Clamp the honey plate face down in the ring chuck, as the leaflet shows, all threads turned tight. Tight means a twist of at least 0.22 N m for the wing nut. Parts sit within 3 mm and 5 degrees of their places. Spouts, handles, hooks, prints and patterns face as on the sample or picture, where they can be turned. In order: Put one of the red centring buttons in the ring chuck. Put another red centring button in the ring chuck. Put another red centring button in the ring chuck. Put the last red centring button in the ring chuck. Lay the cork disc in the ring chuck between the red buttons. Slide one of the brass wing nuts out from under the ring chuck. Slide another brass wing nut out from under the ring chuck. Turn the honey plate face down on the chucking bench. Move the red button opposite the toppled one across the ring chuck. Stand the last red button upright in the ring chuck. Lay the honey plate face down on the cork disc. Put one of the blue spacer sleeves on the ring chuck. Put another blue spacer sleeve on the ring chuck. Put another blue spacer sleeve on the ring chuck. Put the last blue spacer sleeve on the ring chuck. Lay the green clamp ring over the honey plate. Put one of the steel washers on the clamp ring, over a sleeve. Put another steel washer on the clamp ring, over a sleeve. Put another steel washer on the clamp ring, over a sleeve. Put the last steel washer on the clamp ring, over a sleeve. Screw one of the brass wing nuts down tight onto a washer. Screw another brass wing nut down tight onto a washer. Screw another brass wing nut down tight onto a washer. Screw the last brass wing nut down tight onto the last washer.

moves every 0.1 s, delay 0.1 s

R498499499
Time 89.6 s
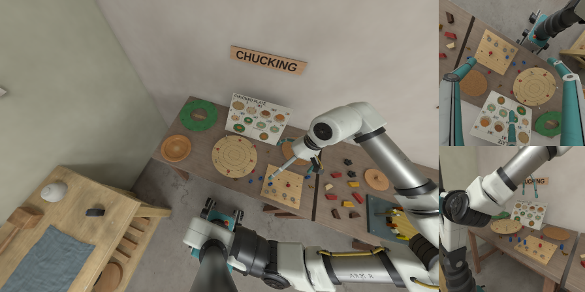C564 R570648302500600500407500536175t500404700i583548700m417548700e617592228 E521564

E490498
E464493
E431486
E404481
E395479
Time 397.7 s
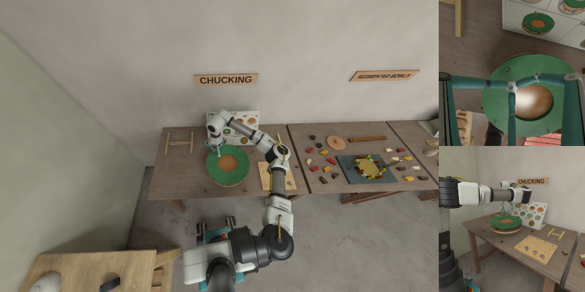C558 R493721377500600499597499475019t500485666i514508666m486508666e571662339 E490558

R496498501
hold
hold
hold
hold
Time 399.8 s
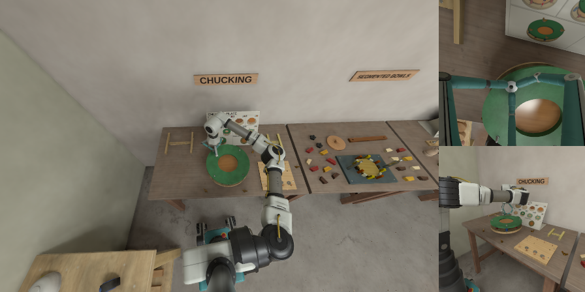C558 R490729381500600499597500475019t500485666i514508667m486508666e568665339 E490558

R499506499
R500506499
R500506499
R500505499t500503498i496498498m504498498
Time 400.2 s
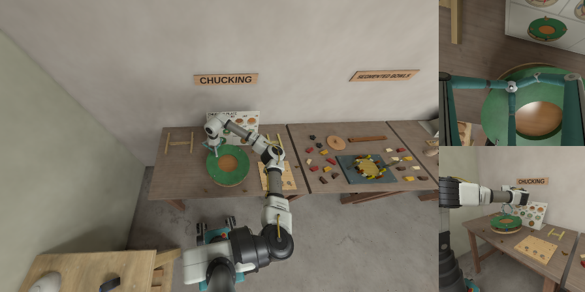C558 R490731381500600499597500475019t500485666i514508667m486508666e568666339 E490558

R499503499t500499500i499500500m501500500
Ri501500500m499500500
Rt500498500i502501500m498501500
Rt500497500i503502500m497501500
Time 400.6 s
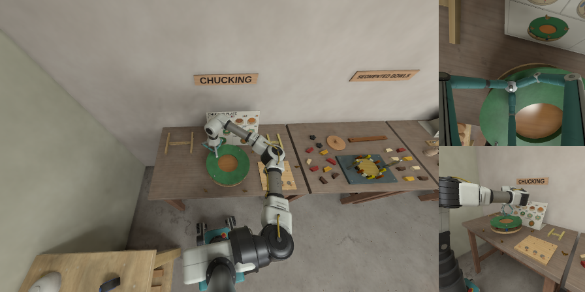C558 R490732381500600499597500475020t500484666i514508667m485509666e568667339 E490558

Rt500493501i507504501m494504501
Rt500493502
Rt500495501
Ri502501500
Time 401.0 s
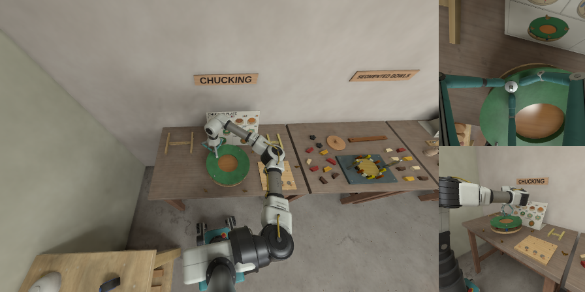C558 R490732381500600499597500475034t500477667i521511667m480512667e568667339 E490558

Rt500499500m499500500
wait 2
R499490499t500498500i501501500m498501500
R502481498
R514476492500503500500m499501500
R529478484500506500500
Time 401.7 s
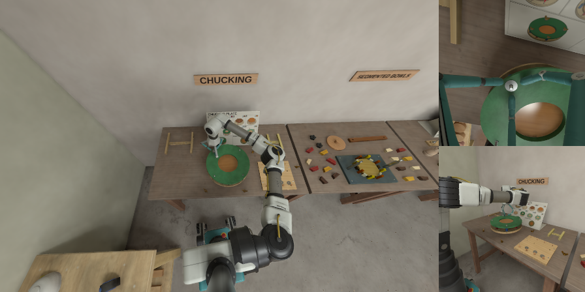C558 R490731381500600499597500475039t500474667i522513668m477513667e568666339 E490558

R548486475500509500500
R561492469500512500500
R570497465500513500500
R572498464500514499500
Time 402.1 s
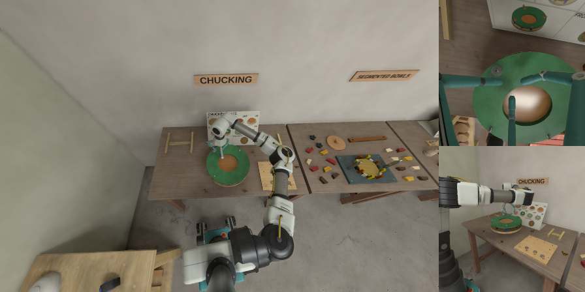C558 R502725376500600500595500467040t500474667i523513668m477513667e581665335 E490558

R573499464499514499500
R572499463499514499500
R572499463499515500500
R572498463500515500500
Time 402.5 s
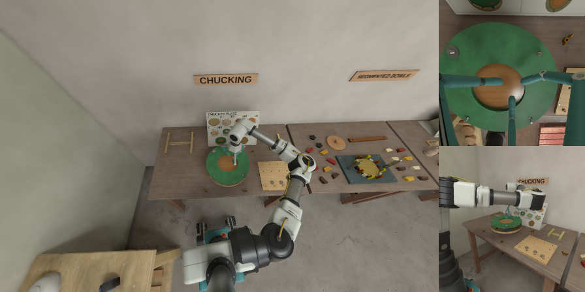C558 R525725365500600500588500453040t500474667i523513668m477513667e603665323 E490558

R573499463499515500500
R573499464499514499500
R573499464499514499500
R572498464500514499500
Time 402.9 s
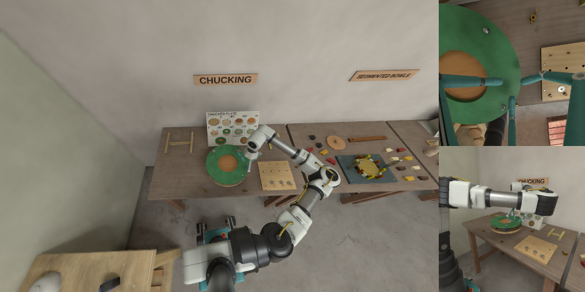C558 R547725354499600500580501440040t500474667i523513668m477513667e622663305 E490558

R572498463500514499500
R572499463500514500500
R571504464499514500500
R567512466499513500500
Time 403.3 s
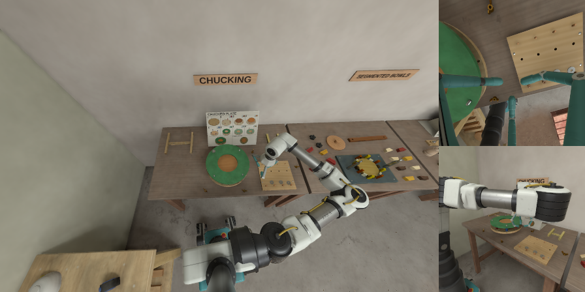C558 R570725343500600501570501428040t500474667i523513668m477513667e635658282 E490558

R554525473500511499500
R538535480500508499500
R522536488
R510531494
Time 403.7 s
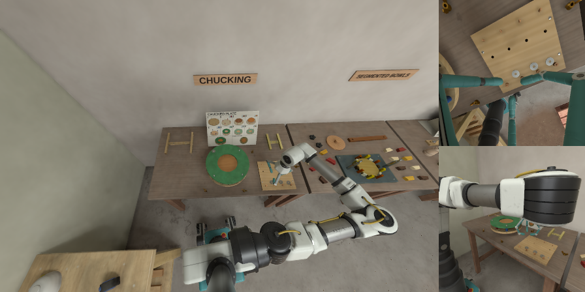C558 R589732335500600500560500420040t500474667i523513668m477513667e641651263 E490558

R504519497
hold
R499502499
hold
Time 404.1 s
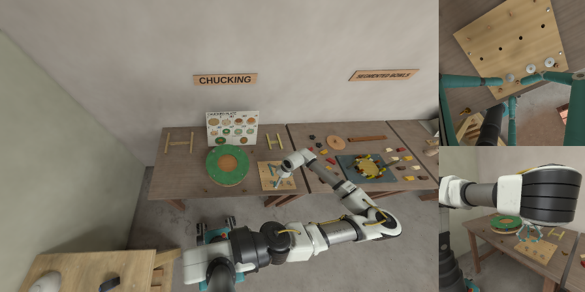C558 R592740333500600500558500419040t500474667i523513668m477513667e641651261 E490558

hold
hold
R499499499
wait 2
R497508498
R496518498
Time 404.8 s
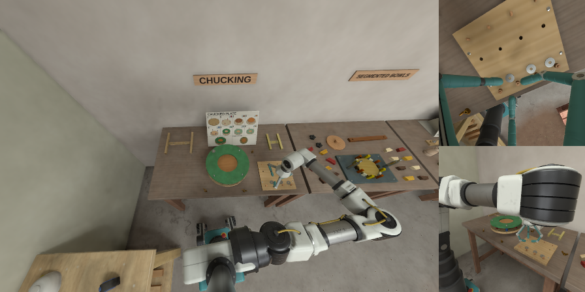C558 R592740333500600500558500419040t500474667i523513668m477513667e641651261 E490558

R494529497
R494533497
R494531498
R496527498
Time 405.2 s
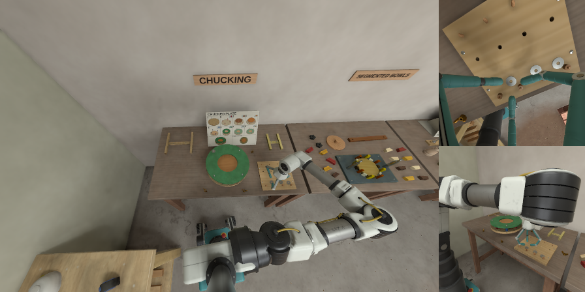C558 R590749332500600500558500419040t500474667i523513668m477513667e641652263 E490558

R498519499
R499513498
R499507498
hold
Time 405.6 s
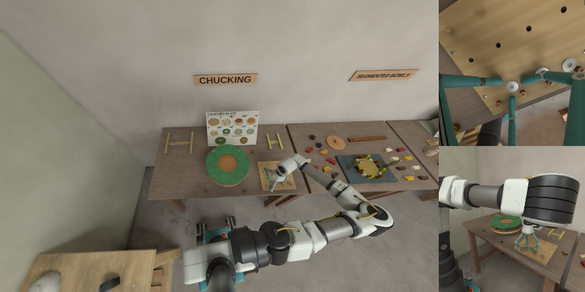C558 R590756332500600500558500419040t500474667i523513668m477513667e640654265 E490558

R499501499500501500500
Rt500502501i498499500m502498500
Rt500507501i493496500m507496500
R499501499500500500500t500511501i490494500m510494500
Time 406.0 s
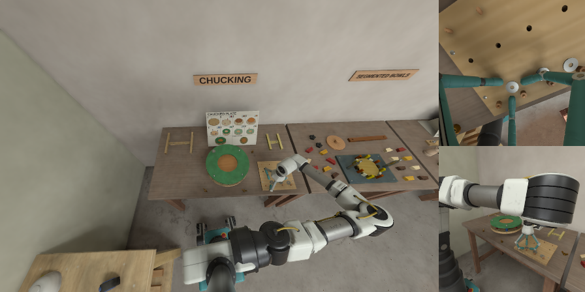C558 R590756333500600500558500418038t500475667i522513667m478513667e640654265 E490558

R500501498t500507501i494497500m505497500
Rt500502500i497498499m503498499
Rt500501499i496498498m504498498
Rt500503499i495497498m505497498
hold
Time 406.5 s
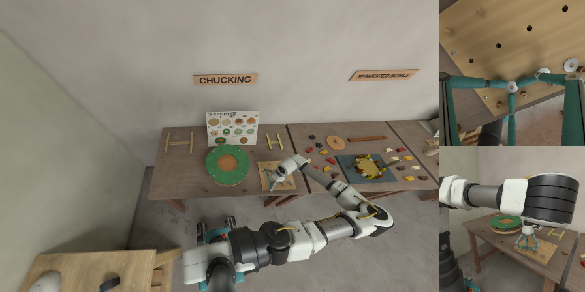C558 R590756333500600501558501418020t500484666i515508666m485508666e640654265 E490558

hold
hold
R499490499
R499478499
R499460499e503495489
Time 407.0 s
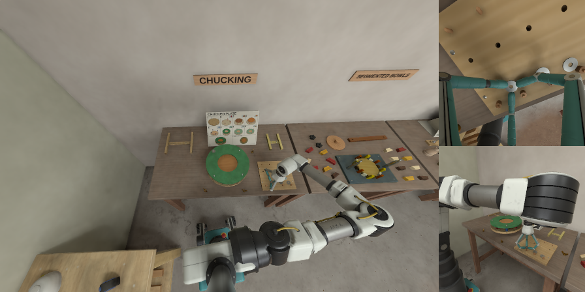C558 R590755332500600500558500418019t500484667i514507667m486507667e640654265 E490558

R498446498t500504498i495498498m505498498e503495486
R490434498t500505497i495497497m506497497
R478430499i494496497
R457440499t500506496i493496496m507496496
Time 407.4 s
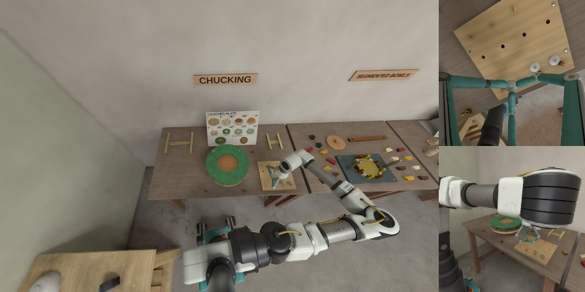C558 R588739333500600501558501418019t500484666i514508667m486508667e641652262 E490558

R438456500m507495496
R423474500
R415485500
R412491500
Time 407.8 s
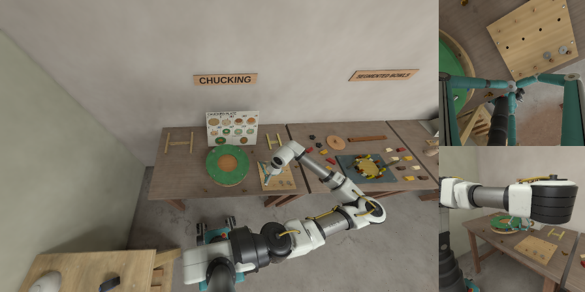C558 R570725333500600501558500418019t500484666i514508667m486508667e638655273 E490558

R411493499e459518580
R411494500e452515579
R412494500
R412494499500500501500
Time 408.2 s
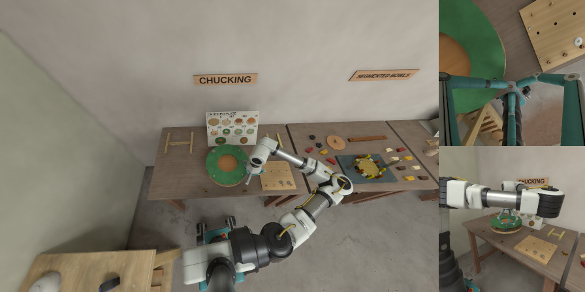C558 R543723333500600500558500418019t500484666i514508667m486508667e626661299 E490558

R412494499
R411494499
R412495499i494495496
R418495499
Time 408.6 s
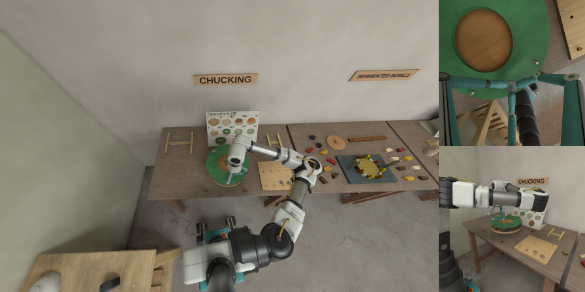C558 R516722333500600500558500418019t500484666i514508667m486508667e605665322 E490558

R427495499
R443496499e449496523
R458497499e464490515
R475498499
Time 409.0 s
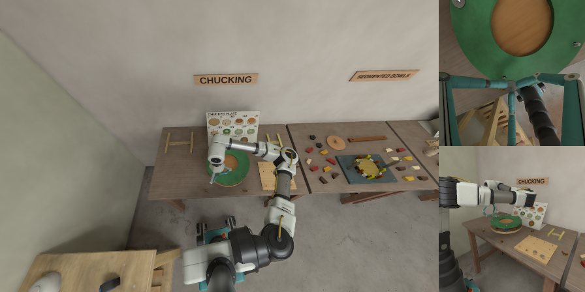C558 R494721333500600500558500418019t500484666i514507667m486508667e583666335 E490558

hold
hold
hold
hold
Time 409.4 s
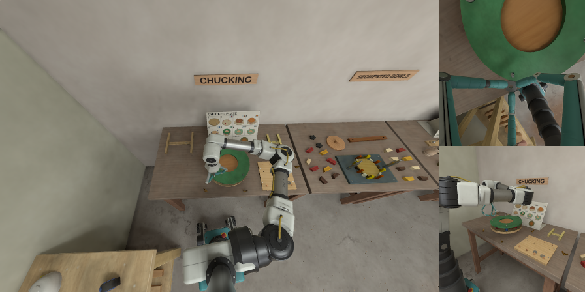C558 R490721333500600500558500418019t500484666i514507667m486508667e577663337 E490558

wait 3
R501505500
R502510502501500499500t500507496i494494497m506494496
R504516503
R504517503
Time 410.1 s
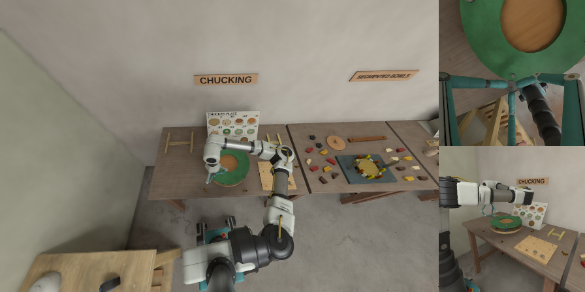C558 R490722334499600500558501418019t500484666i514507667m486508667e578664337 E490558

R503517502
R501514501
hold
R499504499
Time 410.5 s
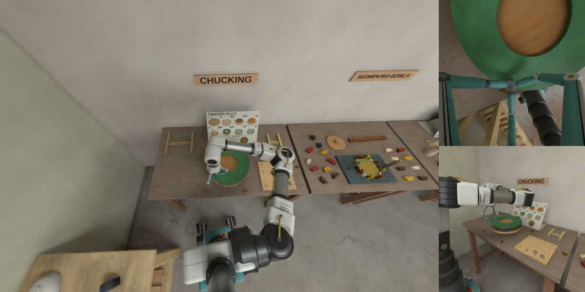C558 R491728335500600501558501418019t500484666i514507667m486507667e579667336 E490558

hold
hold
hold
hold
R499501499
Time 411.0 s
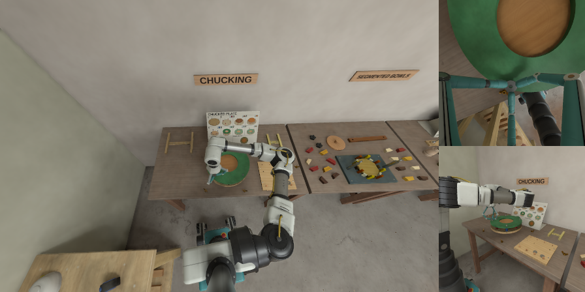C558 R491729335500600501558501418019t500484666i514507667m486507667e579667336 E490558

R499504499
R499506499
R499507499
R499507499
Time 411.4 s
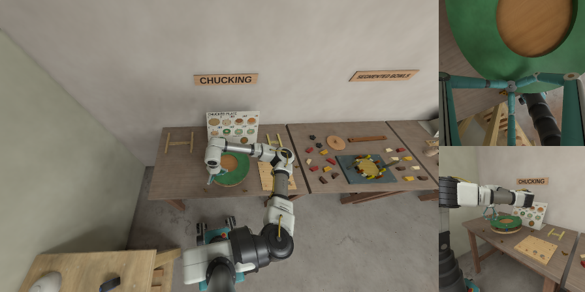C558 R491730335500600501558501418019t500484666i514506667m486507667e579668336 E490558

R499506499t500506497i495497497m505496497
R500504499t500502499i498499499m502498499
Rt500499500i501500500m499500500
Rt500498500i501501500m499501500
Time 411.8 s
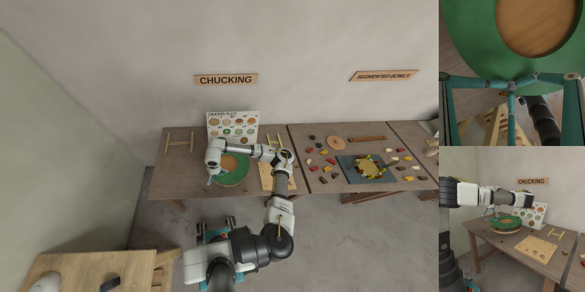C558 R491732335500600501558501418019t500484666i514506667m486507667e579669336 E490558

Rt500497500i502501500m498501500
Rt500494500i506504500m495504500
Rt500494501i506505500m494504500
Rt500495501
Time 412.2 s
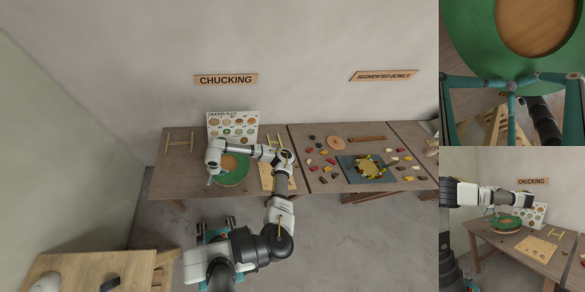C558 R492733335500600501558501418028t500479666i518508667m482509667e579669335 E490558

Ri502503500
Rt500499501m499501501
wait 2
R499490499t500498500i501501500m499501500
R501481499
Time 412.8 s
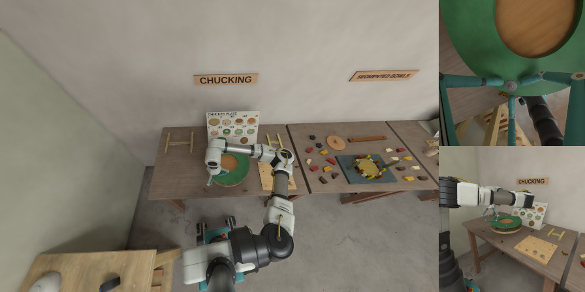C558 R492732335500600501558501418037t500475668i522512667m478512668e579669335 E490558

R515477498
R533479497499500500500
R554486497
R569492497
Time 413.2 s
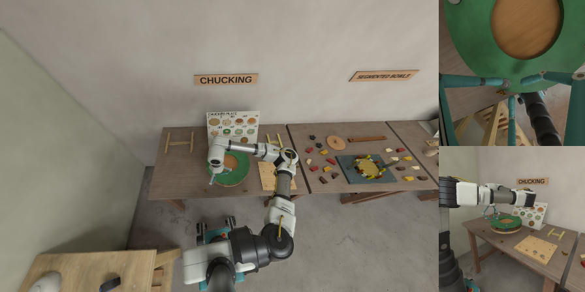C558 R498726335500600501558501418040t500473668i522513667m477513668e583666335 E490558

R578497497
R581499496
R581499496
R581499496
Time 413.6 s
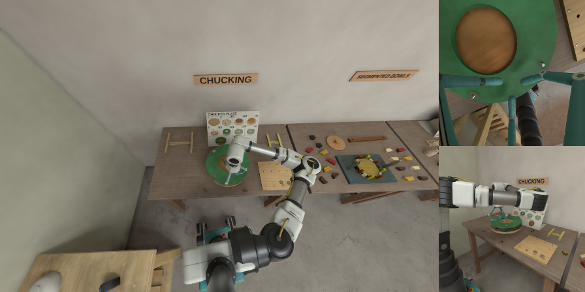C558 R521725334499600500558501418040t500473668i522513667m477513668e605665322 E490558

R581499496
R581499496
R581499496
R581499496
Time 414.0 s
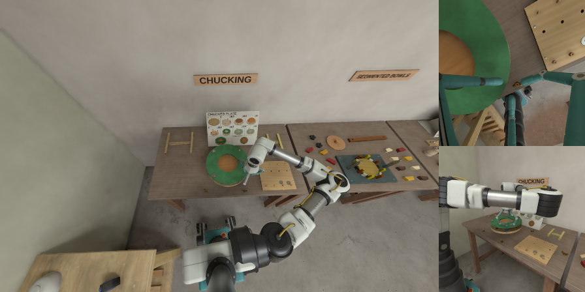C558 R546726334499600500558500418040t500473668i522513667m477513668e625662301 E490558

R582499496
R582499496
R582498496
R581500496e517483433
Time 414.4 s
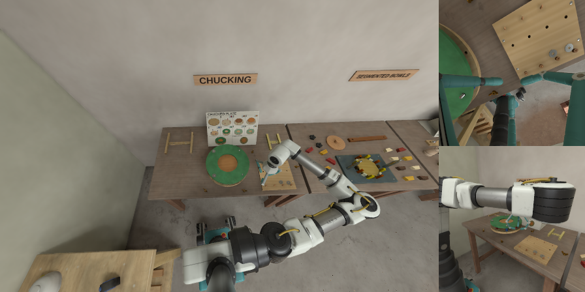C558 R572726333500600500558500418040t500473668i522513667m477513668e637656277 E490558

R580505497
R576512497500500500500
R562525497
R544535497
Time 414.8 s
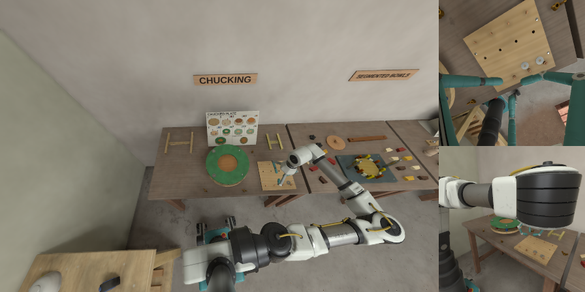C558 R597728333499600500558500418040t500473668i522513667m477513668e641651258 E490558

R525536498
R512531498
R504520498
hold
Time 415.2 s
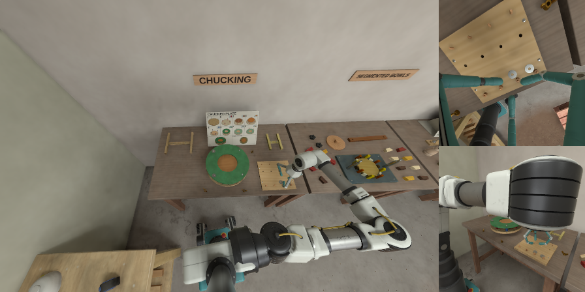C558 R606739332499600499558500419040t500473668i522513667m477513668e642649252 E490558

hold
hold
hold
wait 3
R499507500
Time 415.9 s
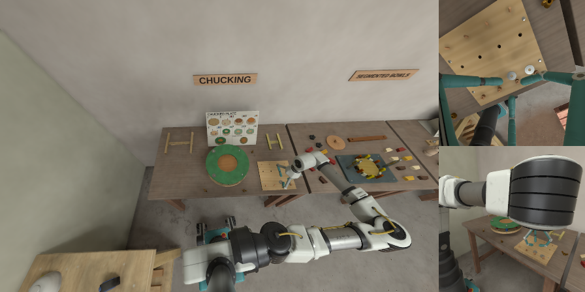C558 R606741332500600500558500418040t500473668i522513667m477513668e642649253 E490558

R499517500
R499528500500501499500
R499532500
R499530500
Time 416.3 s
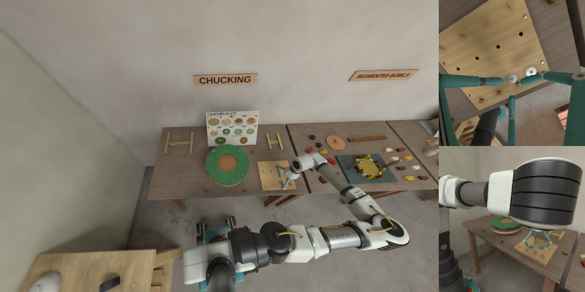C558 R606746333500600499558500418040t500473668i522513667m477513668e642650254 E490558

R499525500
R500518499
R500513499
R499507499
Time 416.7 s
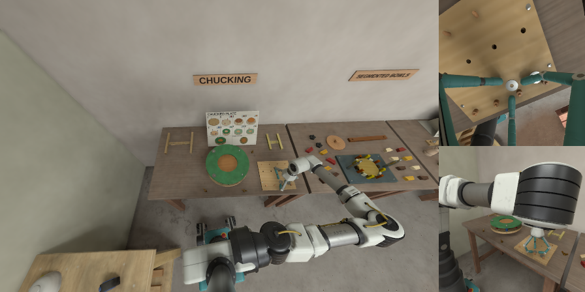C558 R606755333500600499557499418040t500473668i522513667m477513668e641651257 E490558

hold
hold
Rt500502501i498499500m503499500
Rt500507501i493496500m507496500
Rt500511501i490494500m510494500
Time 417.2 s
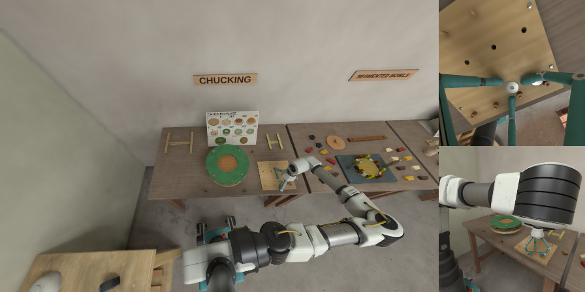C558 R606756333500600500557500418039t500474667i522513667m478513667e641651258 E490558

Rt500504501i498499500m501499500
Rt500502499i496498498m504497498
Rt500502498i496498497m505497497
Rt500504498i493496497m508496497
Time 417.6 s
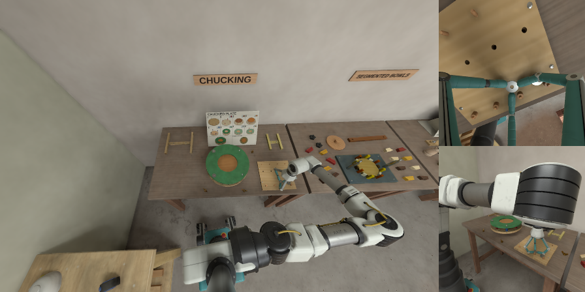C558 R606756333500600500557500418024t500483666i516509667m484509667e641651258 E490558

Rt500503500i496497499m505498499
Rt500503500i495497499m505498499
Ri494497498m505497498
Rt500504498i493496497m506497497
Rt500505498m507496497
Ri492495496m508496496
R499498498
R499489498
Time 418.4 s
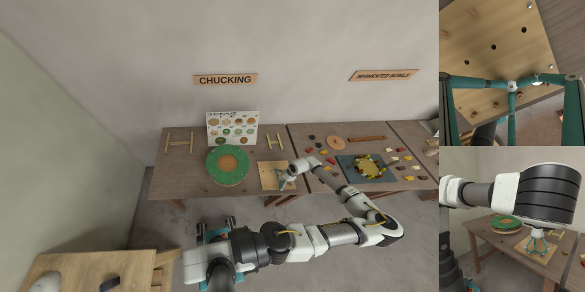C558 R606756333500600500557500418019t500484666i514508667m486507667e642651258 E490558

R497479500
R487470507
R474466516
R457467528
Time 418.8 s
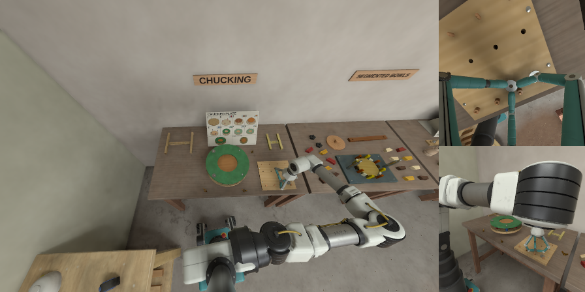C558 R605751333500600500557500418019t500484666i514508667m487507667e641651257 E490558

R443469538
R434472543
R430472545t500506497
R429473546e473516572
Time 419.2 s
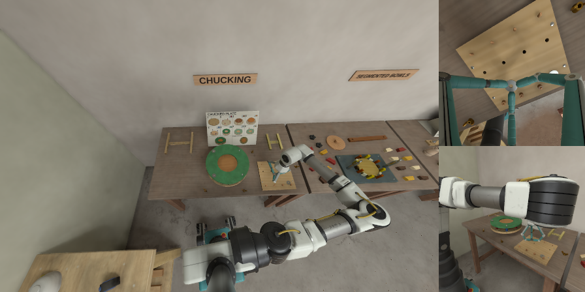C558 R590742344500600500557500418019t500484666i514508667m487507667e639656271 E490558

R428472546e466510574
R429472546e461507572
R429472546e455506570
R429472546e452502566
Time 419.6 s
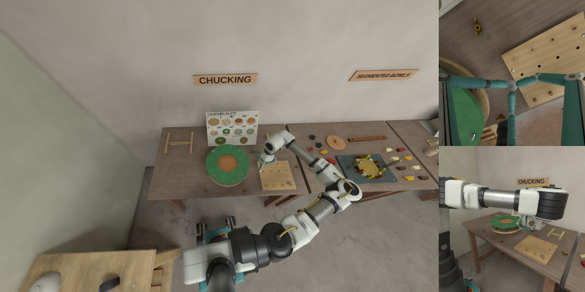C558 R568734358500600499557499418019t500484666i514508667m487507667e629660294 E490558

R430473545e448499562
R434475542e448496555
R441477537e451496546
R453482529
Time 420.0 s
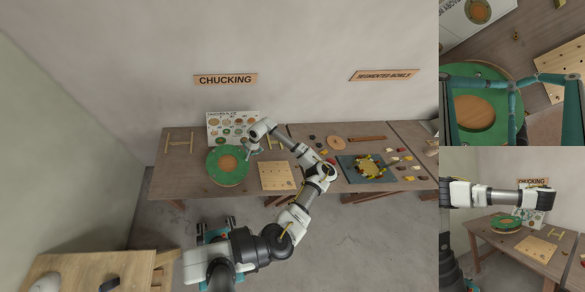C558 R547726372500600499557499418019t500484666i514508667m487507667e613660315 E490558

R466486521
R480491512
hold
R496497501
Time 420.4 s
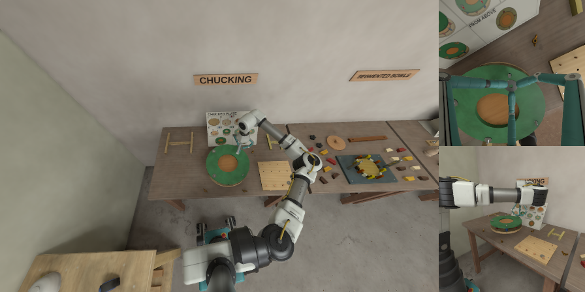C558 R535721381501600499557499418019t500484666i514508667m487507667e602659324 E490558

hold
hold
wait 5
R501505500t500507496i492496496m507495496
R502511501
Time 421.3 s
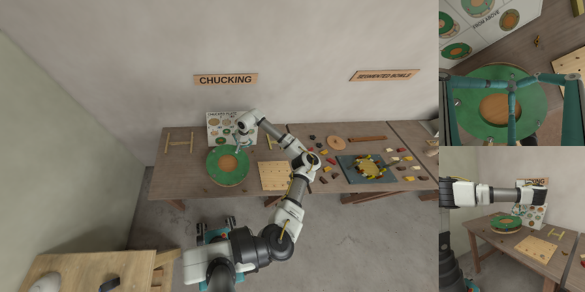C558 R534721381500600500557499418019t500484666i514508667m487507667e601659325 E490558

R503516501500501500500
R503517501
R502515500
R501512500
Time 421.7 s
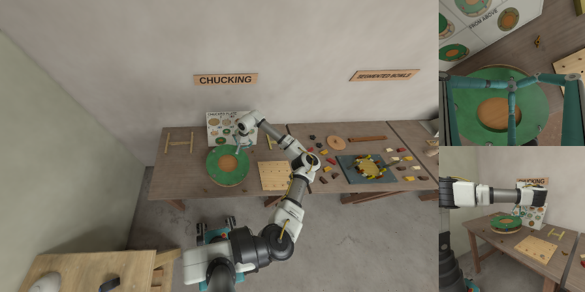C558 R535725382500600500557499418019t500484666i514508667m486507667e602660324 E490558

R499508499
R499503499
hold
hold
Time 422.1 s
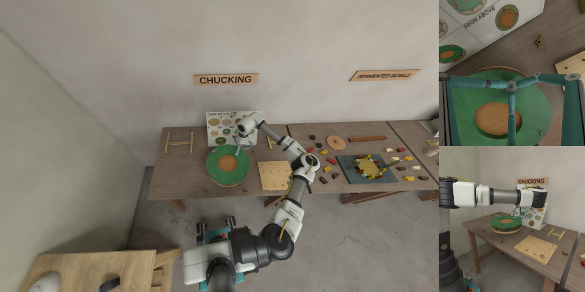C558 R535728382500600500556499417019t500484666i514508667m486507667e602662324 E490558

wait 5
R499499499
R499502499
R499504499
R499506499
R499507499501499500500
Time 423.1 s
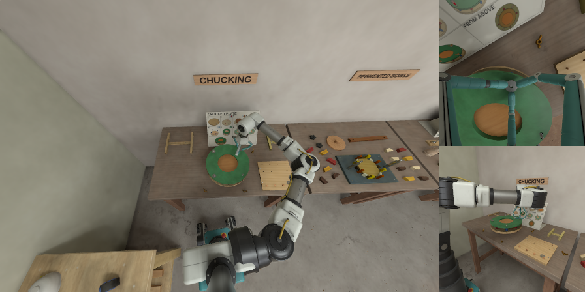C558 R535729382500600500556499417019t500484666i514508667m486507667e602662324 E490558

R499507499t500506497m507495497
R499505499t500503498i496498498m503498498
Rt500499500i500500501m501500500
Ri501500500m499501500
